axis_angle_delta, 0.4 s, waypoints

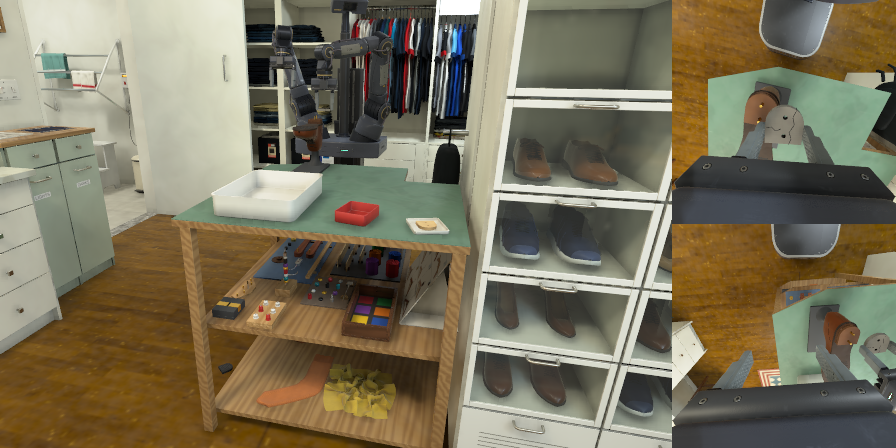R 399 -182 1180, 22 3 -98, -8 100 1, 90. L 463 42 1090, 0 0 -100, -18 98 0, 52. Base. Camera 2303 627 1243, -90 -26 -34, -28 96 1

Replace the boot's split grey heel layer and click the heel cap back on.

right position: -9.2 3.3 -2.9; rotation: -0.07 0.99 -0.16 24.9
left position: -1.1 10.8 2.6; rotation: 0.00 -0.01 1.00 22.0; gripper: 4.2
base: 0.0 0.0 0.0
